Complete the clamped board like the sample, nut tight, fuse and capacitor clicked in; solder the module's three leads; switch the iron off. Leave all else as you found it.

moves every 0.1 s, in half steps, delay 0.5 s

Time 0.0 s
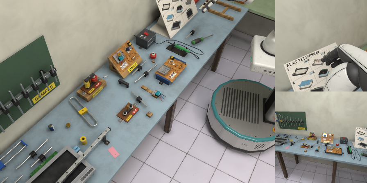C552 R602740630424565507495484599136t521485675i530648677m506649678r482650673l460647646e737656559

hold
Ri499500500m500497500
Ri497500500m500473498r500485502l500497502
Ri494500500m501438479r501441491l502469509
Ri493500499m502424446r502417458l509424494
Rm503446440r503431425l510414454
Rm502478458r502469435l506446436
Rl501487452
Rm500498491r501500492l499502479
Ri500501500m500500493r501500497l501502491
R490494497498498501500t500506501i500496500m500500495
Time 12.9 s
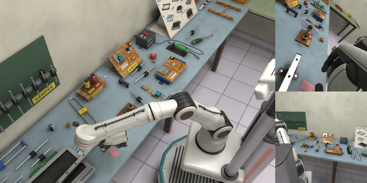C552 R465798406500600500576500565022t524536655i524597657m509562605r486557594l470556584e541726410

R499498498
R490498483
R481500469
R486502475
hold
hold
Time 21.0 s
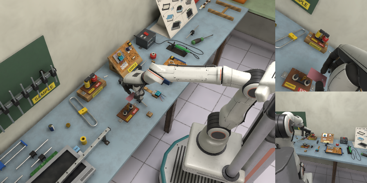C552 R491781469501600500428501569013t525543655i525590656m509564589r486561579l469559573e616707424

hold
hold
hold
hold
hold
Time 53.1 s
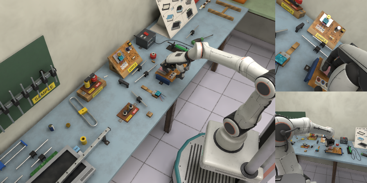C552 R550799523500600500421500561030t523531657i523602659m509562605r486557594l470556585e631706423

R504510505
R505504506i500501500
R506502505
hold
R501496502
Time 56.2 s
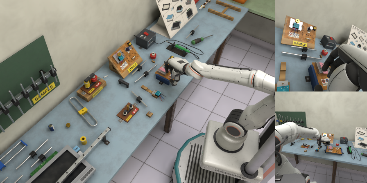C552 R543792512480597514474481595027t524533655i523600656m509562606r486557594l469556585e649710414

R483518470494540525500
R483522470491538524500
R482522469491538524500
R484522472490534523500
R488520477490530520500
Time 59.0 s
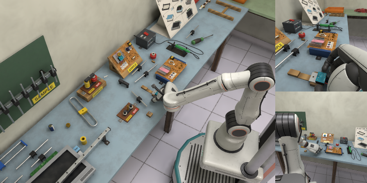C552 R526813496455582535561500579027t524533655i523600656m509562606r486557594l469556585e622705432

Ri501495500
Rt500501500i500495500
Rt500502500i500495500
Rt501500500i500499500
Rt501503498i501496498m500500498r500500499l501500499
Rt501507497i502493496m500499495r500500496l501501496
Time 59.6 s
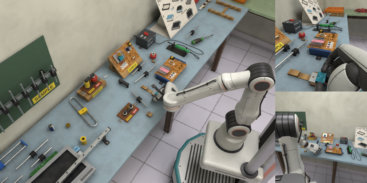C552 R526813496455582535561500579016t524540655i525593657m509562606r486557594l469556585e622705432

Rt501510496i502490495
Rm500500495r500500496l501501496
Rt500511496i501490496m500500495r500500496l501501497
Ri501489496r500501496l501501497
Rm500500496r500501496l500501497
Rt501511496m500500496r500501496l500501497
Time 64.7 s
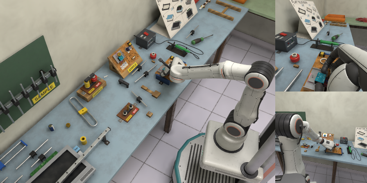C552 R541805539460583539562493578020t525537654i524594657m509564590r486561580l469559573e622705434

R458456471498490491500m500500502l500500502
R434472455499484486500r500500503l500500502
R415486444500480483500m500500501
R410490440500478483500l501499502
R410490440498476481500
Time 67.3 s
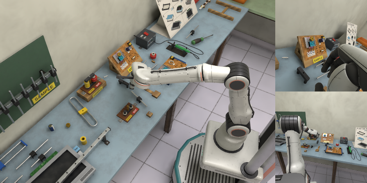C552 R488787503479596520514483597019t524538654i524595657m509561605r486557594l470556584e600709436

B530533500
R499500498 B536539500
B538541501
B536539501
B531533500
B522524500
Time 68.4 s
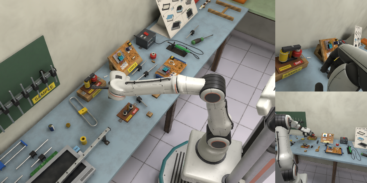C552 R458788485480596520514482597019t524538654i524595657m509561605r486557594l470556584e570709419

hold
hold
R499498498
R488502491499496498500
R473508480499492496500
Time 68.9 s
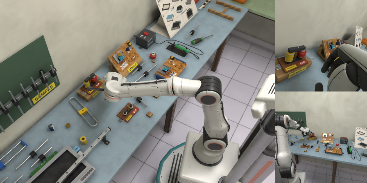C552 R455787484479596520514483597019t524538654i524595657m509561605r486557594l470556584e567709417

R451514464498486491500
R428518451496480488500
R418522444493478488500
R413524440493476488500
R411524442493474488500
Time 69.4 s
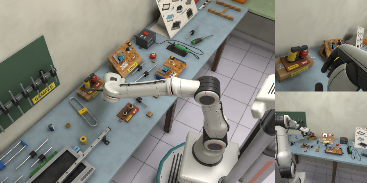C552 R452788482480596519512483598019t524538654i524595657m509561605r486557594l470556584e566709417

R413524440492474489500
R413522440491476492500
R411522442491476492500
R415522444491476492500
R422522446491476494500
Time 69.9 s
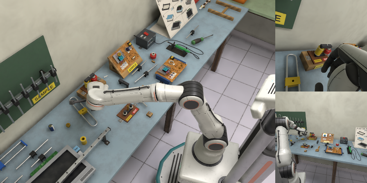C552 R432794468489599512491487599019t524538654i524595657m509561605r486557594l470556584e550716417

R440514460492482496500
R461508474494488499500
R482502489
hold
hold
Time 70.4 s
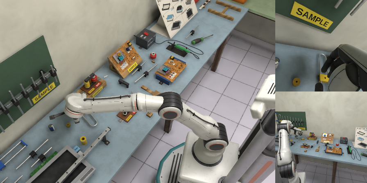C552 R409801452499600504469496595019t524538654i524595657m509561605r486557594l470556584e530731415

hold
hold
hold
R504496502
hold
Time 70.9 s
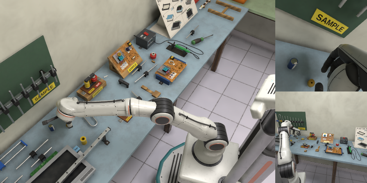C552 R401803446501600500462500592019t524538654i524595657m509561605r486557594l470556584e522740414

hold
hold
R500516493
R496534485
R496542485
R498536494
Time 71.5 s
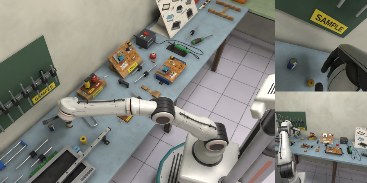C552 R401803447500600500462500592019t524538654i524595657m509561605r486557594l470556584e522739414

R502530499
R503526500
R503514500
hold
hold
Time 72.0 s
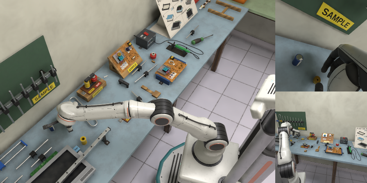C552 R400810444500600500462500592019t524538654i524595657m509561605r486557594l470556584e521741413

R501498502
Rt500503501i500497500
Rt500505501i501495500
R503498500t500505500i501494500
Ri501494500
Ri500494500
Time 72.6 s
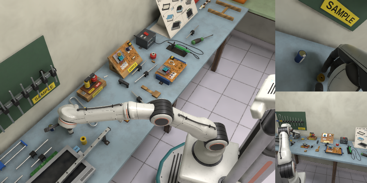C552 R400815444500600500462500592019t524538654i524595657m509561605r486557594l470556584e521741413

Rt500501500i500494500
Rt500502500i501494499
Rt500499500i500499499
Rt501503499i501496498m500500499r500500499l500500499
Rt501507497i501493496m500500496r500500496l501500496
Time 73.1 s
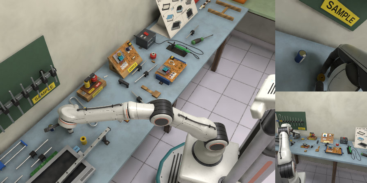C552 R400815444500600500462500592010t524543655i525588657m509561605r486557594l470556584e521741413

Rt501511495i502490495m500500495
Rt501510496m500500495r500500496l501501496
Rt501511496i502490496m500500495r500500496l501501496
Rt501510497m500500496r500500496
Rt501508498i501492497m500500496r500501496l500501497
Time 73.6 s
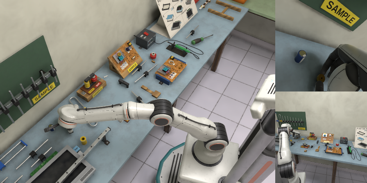C552 R400815444500600500462500592008t525544655i526584657m509561604r486557593l470556584e521741413

R501494502t500504499i500495498m500500496r500501496l500501497
R501476502i500496498m500500496r499501496l500501497
R503452500m500500496r499501496l500501497
R508428504m500501497
R516418511i501495498r500502498l500501498
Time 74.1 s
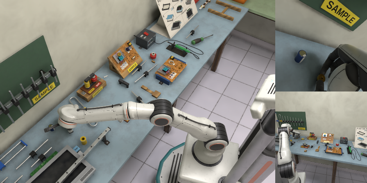C552 R400815444500600500462500592006t525545654i526583656m509562596r486557586l470557577e521741413

R537420530m500502498
R561432544
R576446555r499502499
R582458559t501506498i501494497
R585470564t501507498i501493497
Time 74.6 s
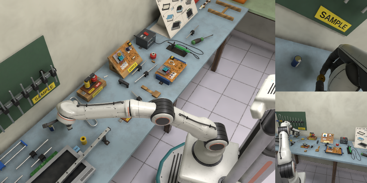C552 R401804444500600500462500592007t524545654i525584657m509562590r486558581l469559573e522740413

R589478566t501508497i501492496
R590486563t501509497i502491496
R590492563t501510496i502490495
R588496564
R589496566
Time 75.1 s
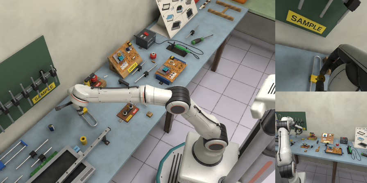C552 R419789457499600500461500592008t524545654i525584657m509564589r485561580l469559572e537724417

R588496564
R588498564
R588498564
R591498564
R590496563
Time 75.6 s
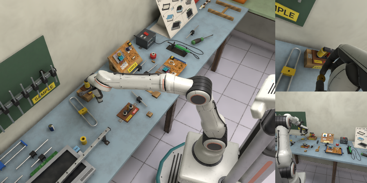C552 R443787475499600500461500592007t524546654i526583657m509564589r485561580l469559572e558712420

R588498564
R588498564
R588498564
R589496566
R589498566
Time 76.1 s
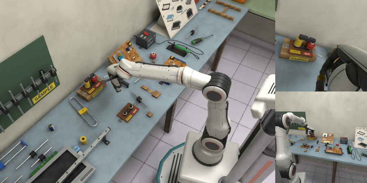C552 R467787493500600500461500592007t524546654i526583657m509564589r485561580l469559572e575707420

R588498564
R587498562
R587502562
R588504564
R588506564
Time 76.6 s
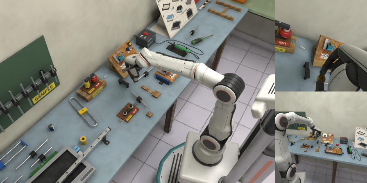C552 R491786510500600500461500592007t524546654i526583657m509564589r485561580l469559572e586706417

R588510564
R587518562
R582526559
R562536543
R540540527
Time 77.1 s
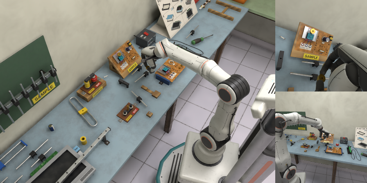C552 R515787528500600500461500592007t524546654i526583657m509564589r485561580l469559572e590705415

R517526512
R504508502
hold
Rt502506498i501493497r500501499
Rt502504499i501496498
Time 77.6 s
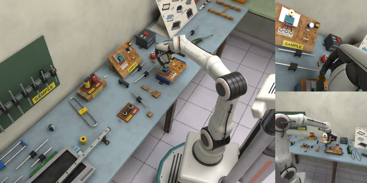C552 R535794542500600500461500592007t524546654i526583657m509564589r485561580l469559572e589706420

hold
R500500497t500504499
R499500496
R498498497
hold
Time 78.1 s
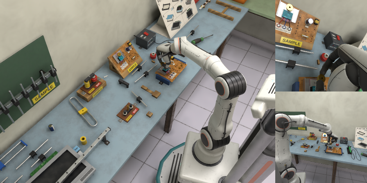C552 R536797543501600500461500592007t525545654i525583657m509564589r485561579l469559572e589706421

hold
hold
R504510499
R506522501
R506522501
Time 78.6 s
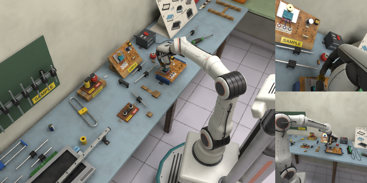C552 R536797543501600501462500592008t525545655i526584657m509564589r486561579l469559572e589706421

R502516499
R502512499
R500512500
hold
hold
R500502497498512501500t501507497i501493497m500500501r500500501l500500501
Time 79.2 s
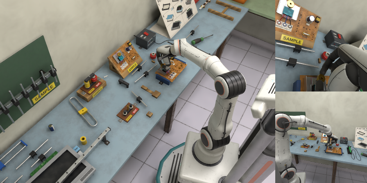C552 R537800543501600500461500592008t525545655i526584657m509564589r486561579l469559572e588706422

R500502497498524501500t501511496i501490496
R502502496500534500500t502513495i502488494
R502500496500540497500t502514494i502486493r500500499
R503500498500546497500t502515494i503484492
R503502498499552498500t502517493i503482491m500500499
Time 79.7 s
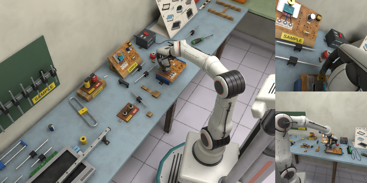C552 R537803543501600500462500592008t525545654i526584657m509564589r486561579l469559572e588706423

R503500498500558497500
R502500496500564497500l501500500
R504500495500570497500
R504500495499572498500
R504500495499572498500
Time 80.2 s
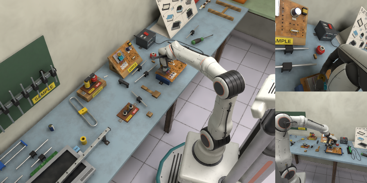C552 R537803543500600500493500600006t526546654i525584656m509564590r486561580l468559573e587706422

R504500495499572498500
R501500494499572498500
R501500494499570498500
R501500494497570500500
R501500494497572500500
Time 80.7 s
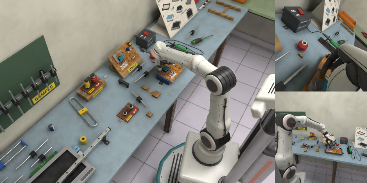C552 R537803543499600500553500585006t526546654i525583656m509564589r486561580l469559572e580708430

R501500494497570500500
R501500494497564500500
R501500494498556501500
R501500494498544501500
R501500494498530501500
